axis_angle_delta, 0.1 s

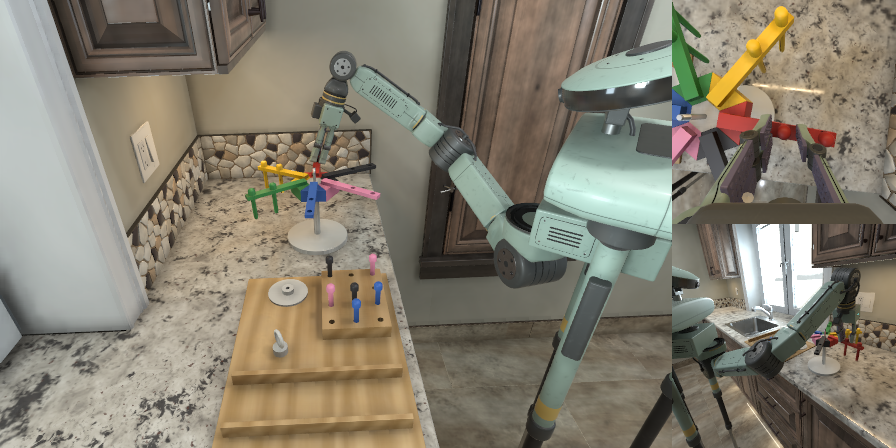R 826 -46 209, 22 22 -95, 68 -73 -1, 31. Base. Camera 146 832 654, 49 -70 -52, -82 -57 -2

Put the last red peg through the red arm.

position: -0.4 0.3 1.5
base: 0.0 0.0 0.0
